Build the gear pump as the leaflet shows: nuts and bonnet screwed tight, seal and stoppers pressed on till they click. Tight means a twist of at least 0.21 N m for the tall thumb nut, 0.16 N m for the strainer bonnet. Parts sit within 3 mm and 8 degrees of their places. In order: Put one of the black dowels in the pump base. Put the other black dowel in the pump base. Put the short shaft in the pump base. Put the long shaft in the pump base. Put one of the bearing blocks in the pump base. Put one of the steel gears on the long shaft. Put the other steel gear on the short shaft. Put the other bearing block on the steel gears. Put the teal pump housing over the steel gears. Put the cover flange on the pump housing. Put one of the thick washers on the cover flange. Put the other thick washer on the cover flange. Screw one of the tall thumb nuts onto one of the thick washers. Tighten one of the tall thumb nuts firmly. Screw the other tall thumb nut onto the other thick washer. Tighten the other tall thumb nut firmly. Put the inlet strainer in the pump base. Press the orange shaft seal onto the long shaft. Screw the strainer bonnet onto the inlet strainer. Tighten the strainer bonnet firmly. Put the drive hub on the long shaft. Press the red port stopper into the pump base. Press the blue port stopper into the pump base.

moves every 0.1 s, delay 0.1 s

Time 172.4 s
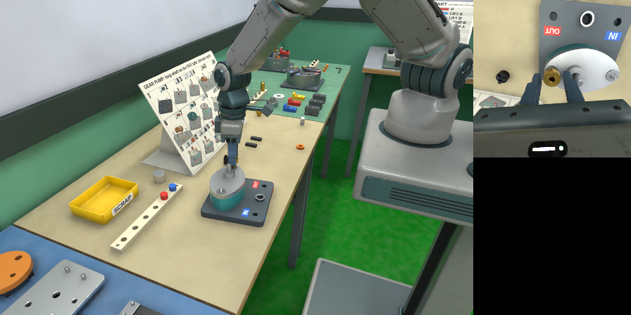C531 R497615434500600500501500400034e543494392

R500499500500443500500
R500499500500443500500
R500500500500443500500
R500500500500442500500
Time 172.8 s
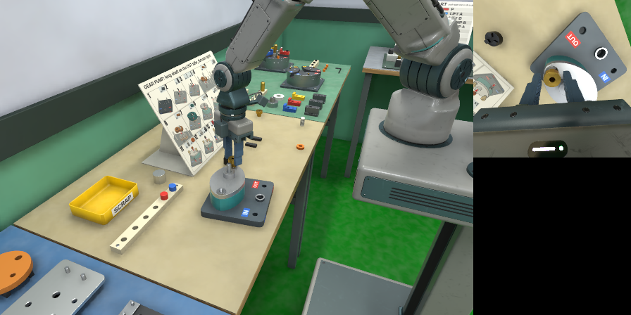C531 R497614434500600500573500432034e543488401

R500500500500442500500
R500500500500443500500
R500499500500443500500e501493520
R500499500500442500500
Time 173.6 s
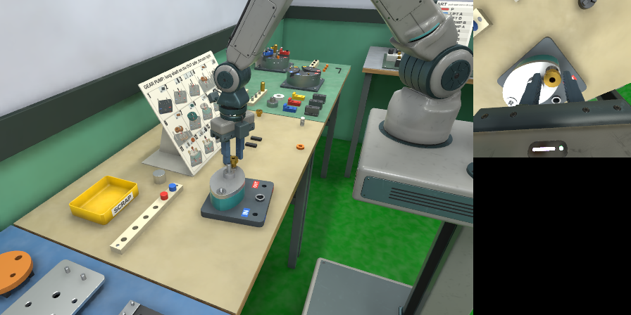C531 R497614434500600500560501580034e544482420

R500500500500443500500
R500500500500443500500
R500500500500443500500
R500500500500443500500
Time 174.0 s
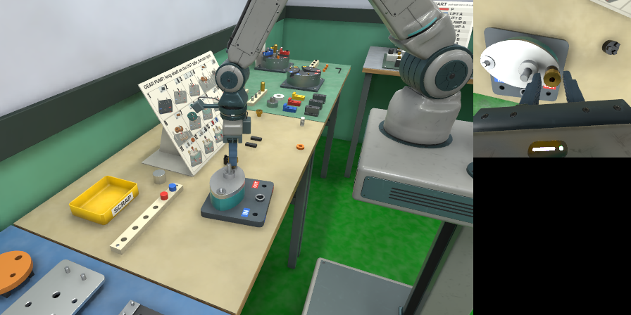C531 R497614434499600500481500598034e544481430

R500500500500443500500
R500500500500442500500e501500517
R500500500500442500500
R500500499500443500500
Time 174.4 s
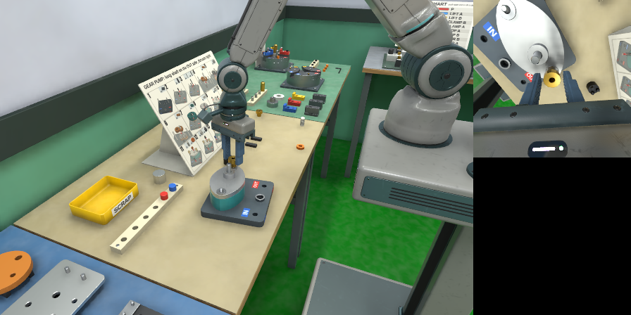C531 R497614434500600499414500551034e545481438

R500500500500443500500
R501500500500443500500
R501500500500443500500
R500500500500445501500
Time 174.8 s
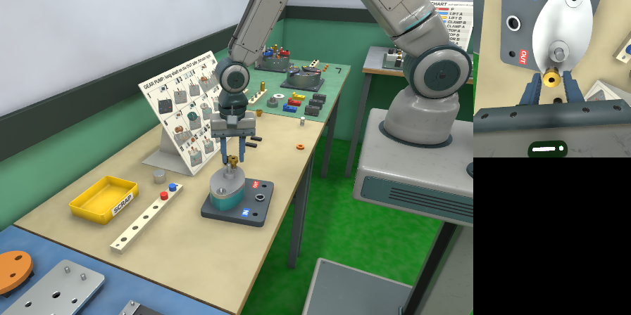C531 R497614434500600500404500471034e545483447

R500500501500457501500
R500500500500472500500
R500500500500486500500
hold
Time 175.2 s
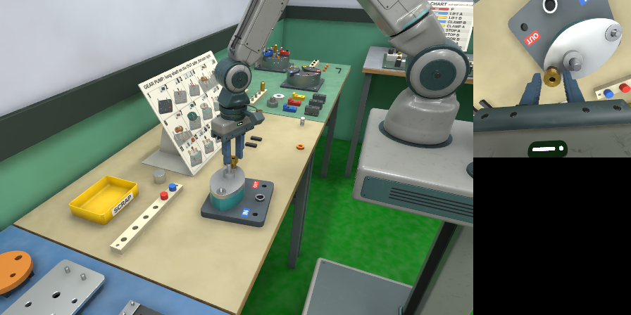C531 R497614434499600500434499425034e546484452

hold
hold
R500500500500509500483
R500500500500520500500
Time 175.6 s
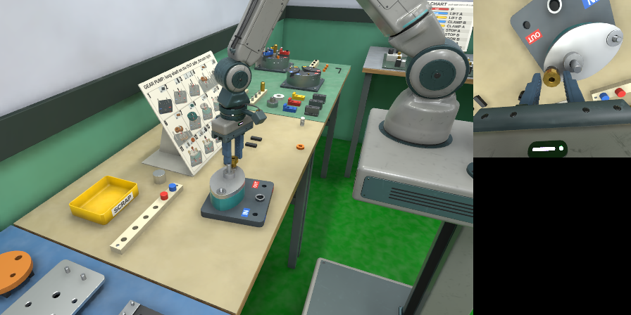C531 R497614434499600499434499424034e546484452

R500500500500537500500
R500500499500550500500
R500500499500557500500
R500500500499558500500
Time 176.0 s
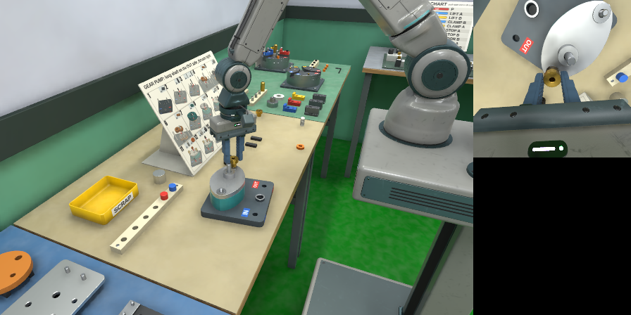C531 R497614434499600500404499473026e545482445

R500500500499558500500
R500500500500558500500
R500500500500559499500e499498474
R500500500500559499500
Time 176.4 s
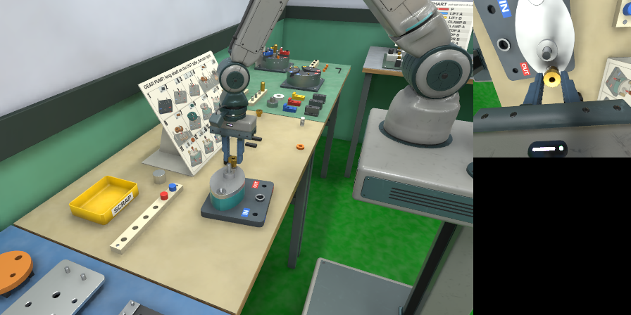C531 R497614434499600500416500554026e545481436

R500500500500558500500
R500500500500558500500
R500500500500558500500
R500500500500558500500
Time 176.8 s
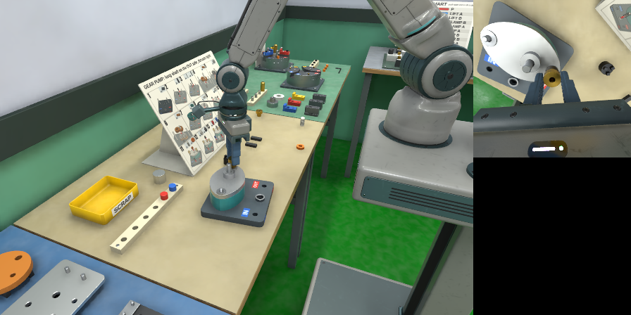C531 R497615434500600500486500599026e544482426

R500500500499558500500
R500500500499558500500
R500500500500558500500
R500500500500558500500
